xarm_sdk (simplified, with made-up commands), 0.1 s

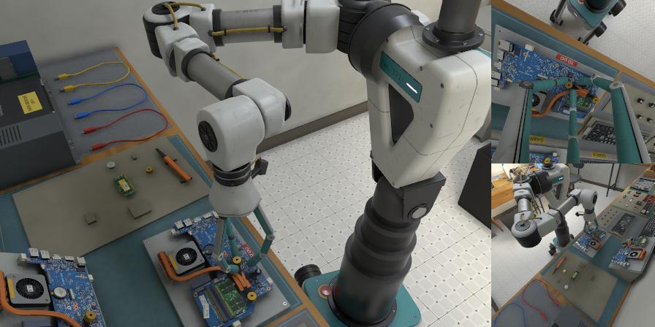R 382 65 44, -2 13 -99, -16 98 13, 23, tips 0 -20 200, 15 9 199, -14 8 199. Base. Camera 492 488 694, -20 -71 -68, -96 28 0
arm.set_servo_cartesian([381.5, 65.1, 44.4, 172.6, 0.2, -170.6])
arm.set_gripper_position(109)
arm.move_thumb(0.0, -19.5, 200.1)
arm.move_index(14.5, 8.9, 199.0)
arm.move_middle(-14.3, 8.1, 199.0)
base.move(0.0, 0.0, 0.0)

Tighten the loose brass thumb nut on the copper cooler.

arm.set_servo_cartesian([388.8, 70.8, 44.7, 172.1, 0.2, -206.6])
arm.set_gripper_position(37)
arm.move_thumb(0.0, -7.6, 197.2)
arm.move_index(14.7, 8.9, 198.9)
arm.move_middle(-14.5, 8.3, 199.1)
base.move(0.0, 0.2, 0.0)
